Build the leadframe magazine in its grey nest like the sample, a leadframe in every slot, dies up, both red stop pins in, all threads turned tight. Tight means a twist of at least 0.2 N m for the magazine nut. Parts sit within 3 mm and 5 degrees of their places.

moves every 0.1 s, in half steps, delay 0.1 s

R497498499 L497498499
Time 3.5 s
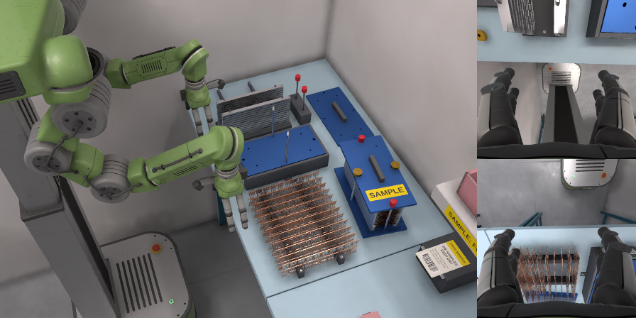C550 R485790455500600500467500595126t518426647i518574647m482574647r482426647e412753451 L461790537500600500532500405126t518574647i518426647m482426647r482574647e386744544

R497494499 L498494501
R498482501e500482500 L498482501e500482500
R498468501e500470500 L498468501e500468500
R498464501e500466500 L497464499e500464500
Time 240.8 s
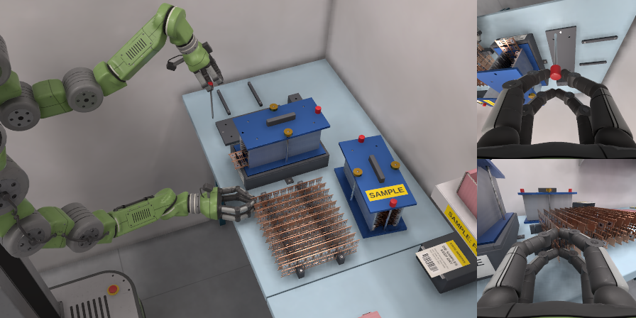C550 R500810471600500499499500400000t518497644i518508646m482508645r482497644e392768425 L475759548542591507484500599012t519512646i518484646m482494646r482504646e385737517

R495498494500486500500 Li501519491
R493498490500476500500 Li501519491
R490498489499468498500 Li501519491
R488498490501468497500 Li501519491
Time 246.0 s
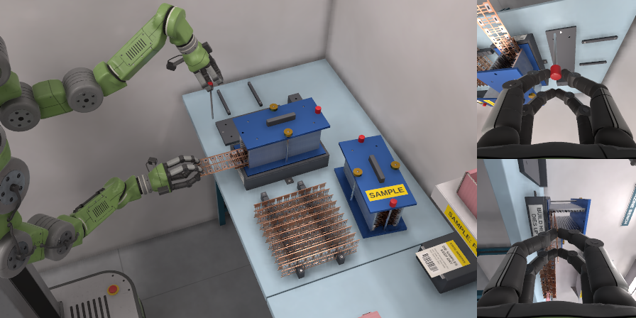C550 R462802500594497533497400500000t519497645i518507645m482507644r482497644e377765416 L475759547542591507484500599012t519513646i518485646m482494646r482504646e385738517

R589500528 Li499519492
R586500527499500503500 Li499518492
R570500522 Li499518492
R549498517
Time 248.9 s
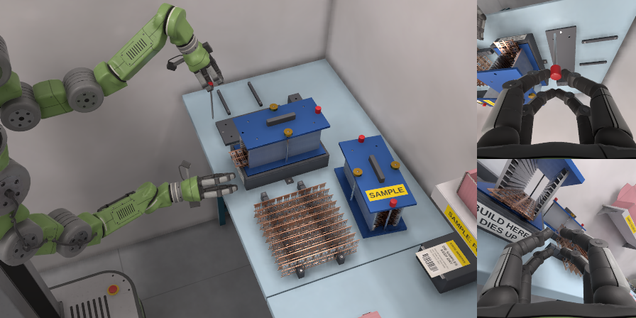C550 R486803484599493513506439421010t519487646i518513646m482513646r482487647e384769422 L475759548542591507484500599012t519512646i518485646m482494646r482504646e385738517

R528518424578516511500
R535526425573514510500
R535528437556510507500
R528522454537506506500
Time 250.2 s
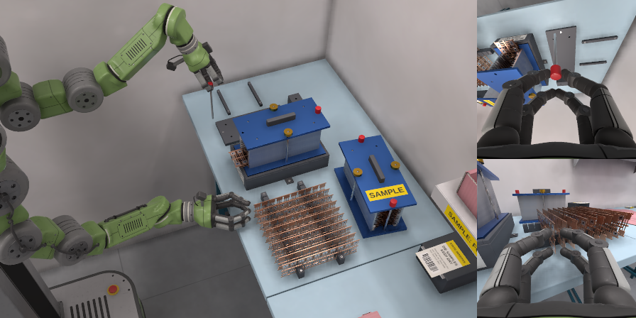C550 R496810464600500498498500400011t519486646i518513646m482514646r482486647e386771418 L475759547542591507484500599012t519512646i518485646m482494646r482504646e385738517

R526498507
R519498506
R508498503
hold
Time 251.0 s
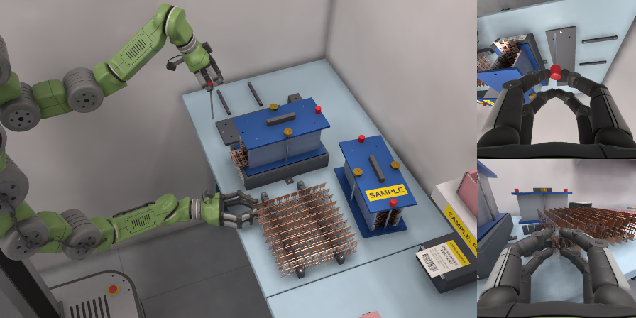C550 R501810466600500498498499400011t519486646i518513646m482514646r482486647e390770421 L475759547542591507484500599012t519512646i518485646m482494646r482504646e385738517

R499500498i500496500m500496500r500505500
Rt500504500i500498500m500498500r500505500
R499498498t500504500i500501500m500501500r500505500
Ri500501500m500501500r500505500
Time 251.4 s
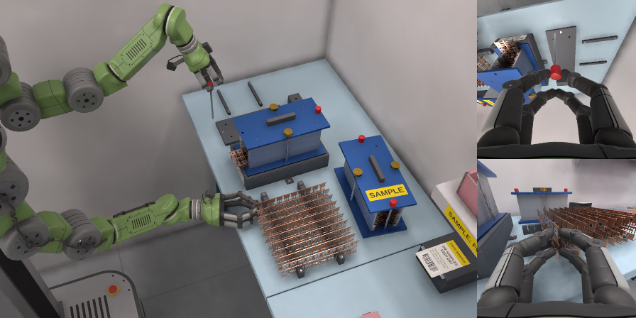C550 R501811466600500498498499400004t519490646i518510647m482511647r482491647e390770421 L475759547542591507484500599012t519512646i518485646m482494646r482504646e385738517

Rt500504501
Rt500507496i500486494m500486494r500513493
Rt500518489i500469483m500469483r500528481
Rt500527480i500457469m500458469r500539467
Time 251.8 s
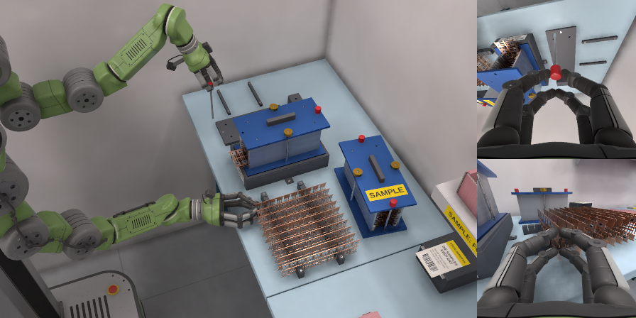C550 R501810466600500498498499400000t519495646i518511646m482511646r482495647e390770421 L475759548542591507484500599012t519512646i518485646m482494646r482504646e385738517

Rm500458469r500539468
R498498496r500538469
Rt500524483
hold
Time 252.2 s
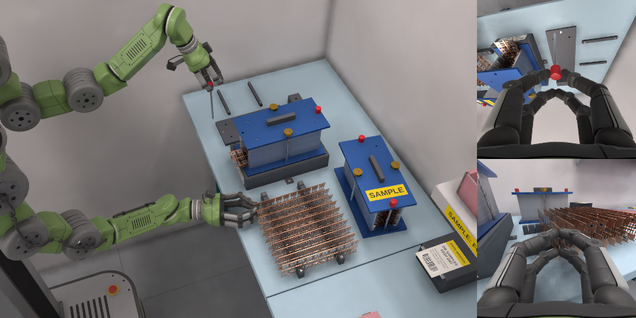C550 R502810466600500499499499400000t519497644i518508645m482508646r482497645e390770421 L475759547542591507484500599012t519512646i518485646m482494646r482504646e385738517

R498498496
hold
R497498495500498500500
R497498495500496500500
R496498493500488500500
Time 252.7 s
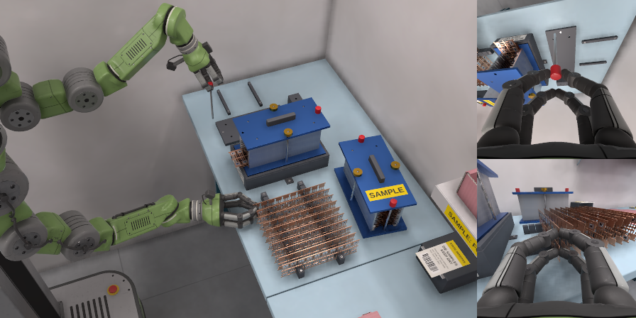C550 R501810465600501500500499400000t519497644i518508645m482508645r482497645e390771420 L475759548542591507484500599012t519512646i518485646m482494646r482504646e385738517

R494498492499476498500
R490498489501468497500
R490498489502468499500
R491500491500474500500
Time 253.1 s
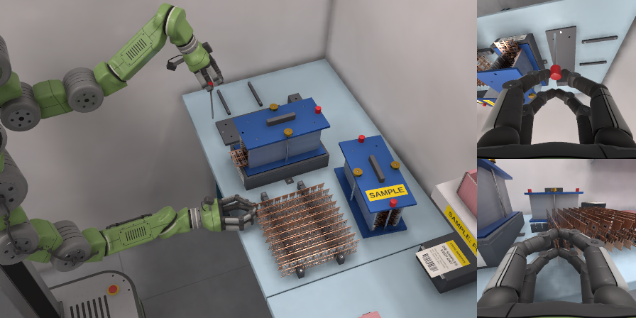C550 R500810465598500517517500402000t519497644i518507645m482507645r482497645e385772414 L475759547542591507484500599012t519512646i518485646m482494646r482504646e385738517

R495500494498484501500
R495488496500492500500
R496466497m500461471
R495444498
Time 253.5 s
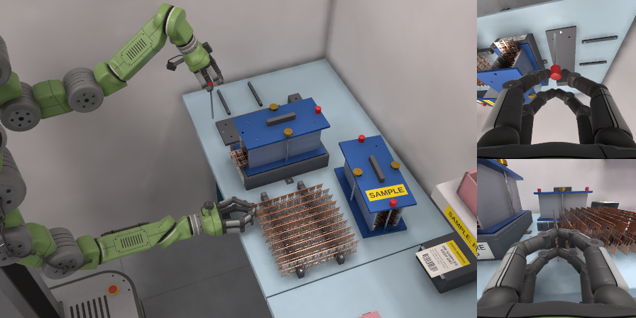C550 R499809464596501527527500404000t519496644i518507645m482507645r482497645e381774410 L475759548542591507484500599012t519512646i518485646m482494646r482504646e385738517

R489430497499498498500
R467430488504496498500
R433442479509492500500
R410460479522490504500
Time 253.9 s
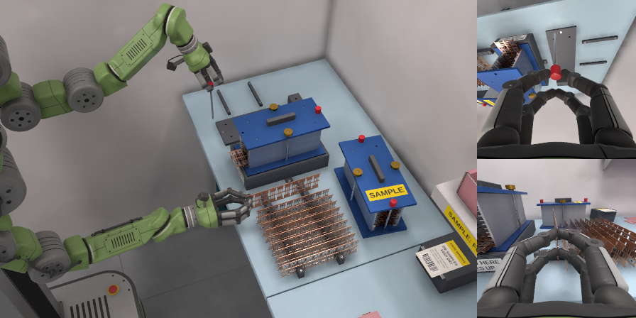C550 R495796462596501529529502404000t519496644i518507645m482507645r482497645e375771406 L475759547542591507484500599012t519512646i518485646m482494646r482504646e385738517

R409476486541494510500 Lt499486494i501518493
R416488494557496513500
R421494500562498515500
R424498501562498515500
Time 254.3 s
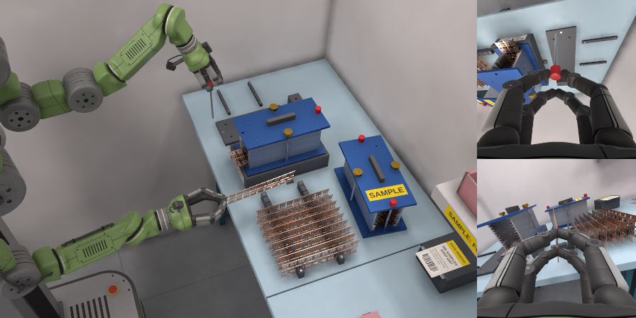C550 R477792460594500534532532411000t519496644i518507645m482507645r482497645e360769396 L474759547542591507484500599012t518512646i518484646m482494646r482504646e385737517

R426496500563498517500
R425496499560498516500
R425494499560498516500
R423496499560498516500
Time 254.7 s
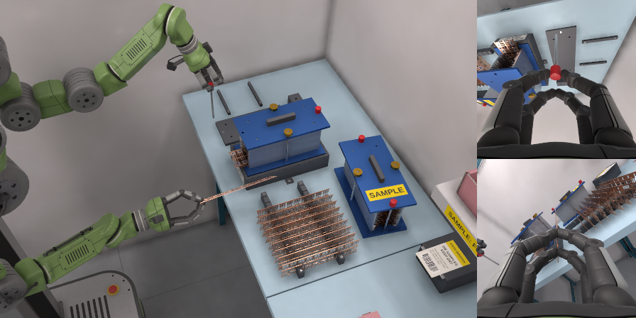C550 R462792460594498534526571434000t519496644i518507645m482507645r482497645e354767386 L475759547542591507484500599012t518512646i518484646m482494646r482504646e385737517

R426496500561498518500
R428498513560500516500
R431504536558500515500
R437508565552498513500
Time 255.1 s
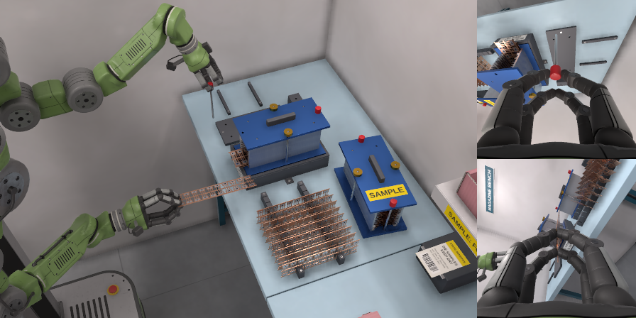C550 R446791461594496533515594471000t519496644i518507645m482507645r482497645e358766375 L475759547542591507484500599012t518512646i518484646m482494646r482504646e385737517

R450516589540498511500
R464516600529500508500
R478514600522500507500
R493510582513498504500
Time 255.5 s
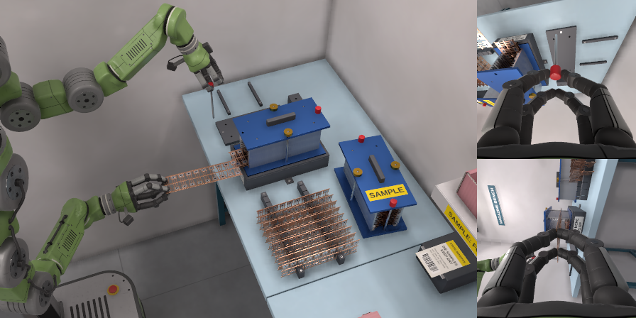C550 R437794478595494532507600497000t519496644i518506645m482507645r482497645e370771384 L475759547542591507484500599012t518512646i518484646m482494646r482504646e385738517

R507502562506498503500
R511498535
R506498515
hold
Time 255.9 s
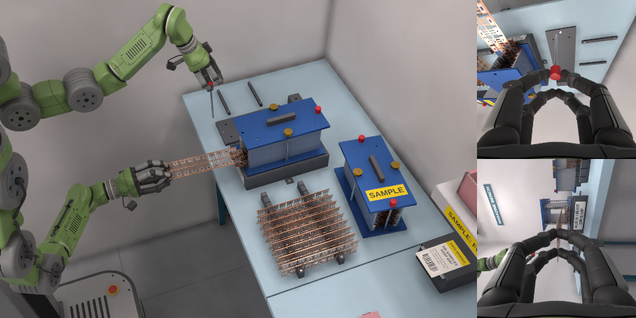C550 R438795490595495532505600502000t519496644i518506645m482507645r482496645e371774397 L475759548542591507484500599012t518512646i518484646m482494646r482504646e385738517

hold
R498498496501500497500
hold
hold
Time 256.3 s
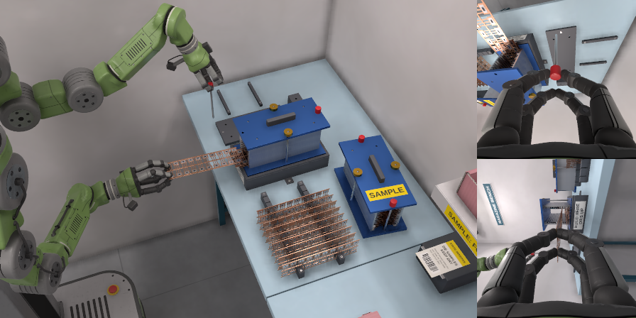C550 R439795490595494532505600502000t519496644i518506645m482507645r482496645e371774397 L475759547542591507484500599012t518512646i518484646m482494646r482504646e385738517

hold
R505506504
R509512509
R507510505
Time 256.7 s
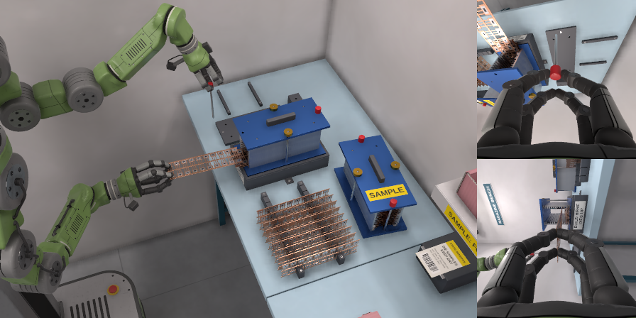C550 R439796491595494532506600502000t519496644i518506645m482507645r482496645e371774398 L475759547542591507484500599012t518512646i518484646m482494646r482504646e385738517

R501502502
hold
hold
R510498502 Lt501487494i499519492
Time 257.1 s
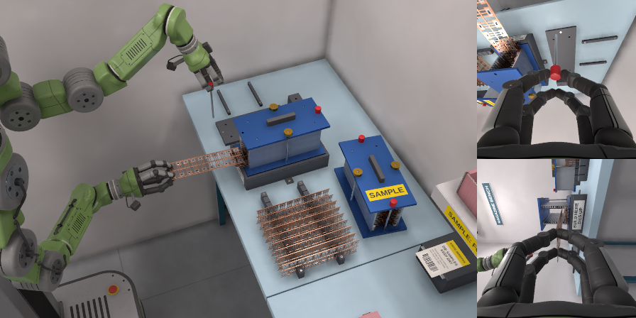C550 R440797491595494532506600502000t519496644i518506645m482507645r482496645e371774399 L475759548542591507484500599012t518512646i518484646m482494646r482504646e385738517

R523498506
R533500507500500500500
R539502509501500502500
R551504512500498504500t500525484i500462472m500461471r500539468
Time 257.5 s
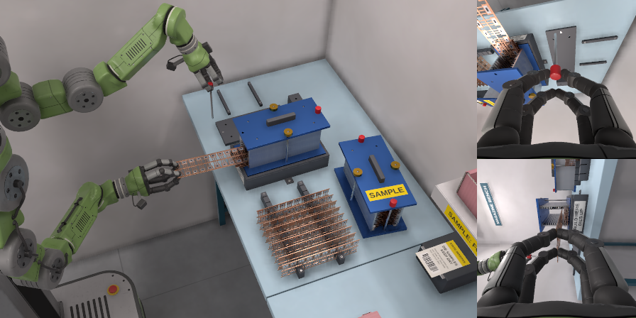C550 R445797493595494532505600502000t519496644i518506645m482507645r482496645e371774401 L475759547542591507484500599012t519512646i518484646m482494646r482504646e385738517

R566506513498498505500
R577506518498498505500
R585508525498498505500
R590504530500498504500
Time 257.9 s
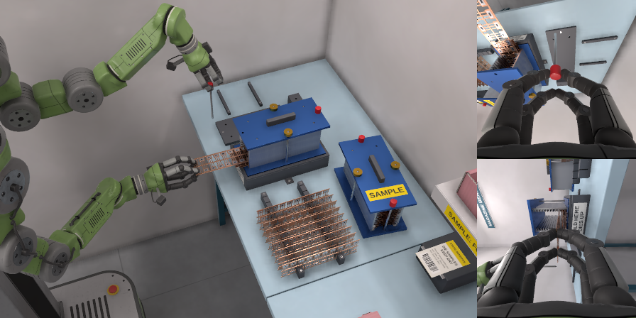C550 R460799497594498533502600501000t519496645i518506645m482507645r482496645e373775407 L475759547542591507484500599012t519512646i518484646m482494646r482504646e385738517

R593502531
R592500529
R586500527499500503500
R570498522
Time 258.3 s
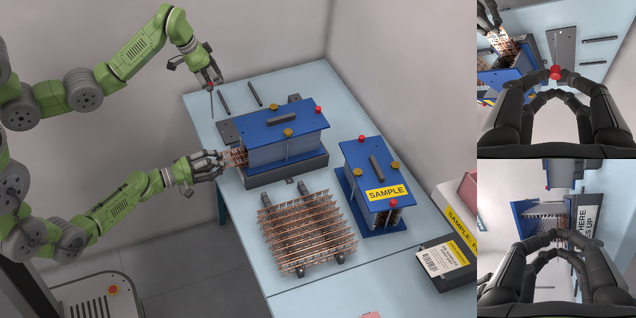C550 R479800504594499534501600502000t519496645i518506645m482507645r482496645e381774419 L475759548542591507484500599012t519512646i518484646m482494646r482504646e385738517

R551498516
R527500508
hold
R499498498
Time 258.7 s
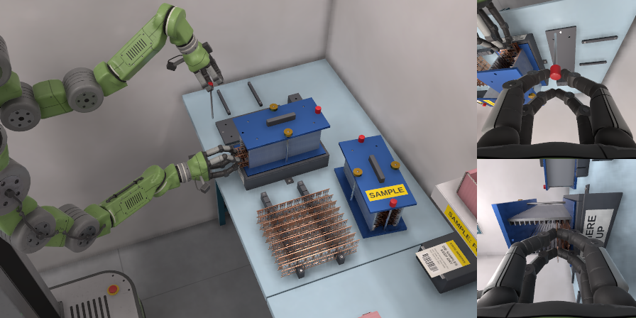C550 R489800507594499534500600501000t519496645i518506645m482507645r482496645e388772427 L475759548542591507484500599012t519512646i518484646m482494646r482504646e385738517

hold
Rt500519489i500470481m500469480r500532478
Rt500507497i500489495m500488495r500512494
Rt500499500i500500501m500500501r500499500
Rt500499500i500501500m500501500
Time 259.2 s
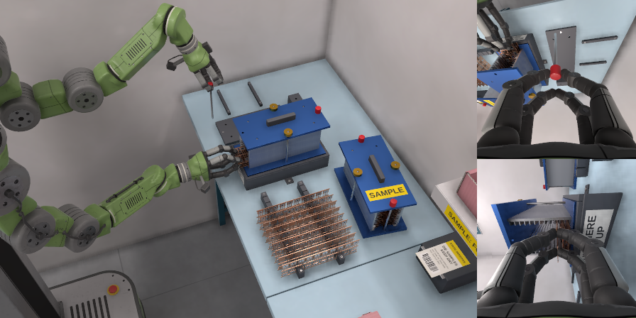C550 R489800507594500534500600501000t519495645i518507645m482507645r482496646e388772427 L475759548542591507484500599012t519512646i518484646m482494646r482504646e385738517

Rt500499499i500502499m500502499r500499499
Rt500499499i500502499m500502499r500499499
Rt500497499i500503499m500503499r500498499
Ri500503500m500503500r500498500
Rt500498500m500502500
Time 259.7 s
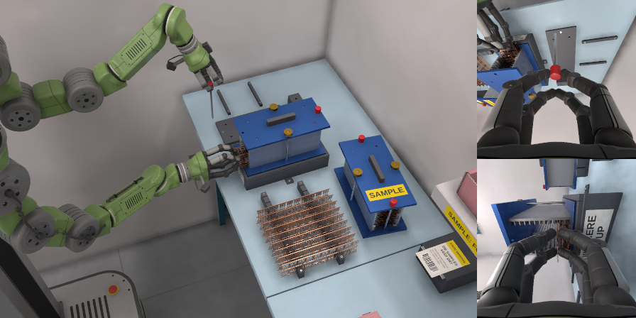C550 R489800507594500534500600501001t519492645i518510645m482510645r482493645e388771427 L475759548542591507484500599012t519512646i518484646m482494646r482504646e385738517

hold
R495500498i500502500
R477500491
R460500480493500499500i500500501m500500501r500498501
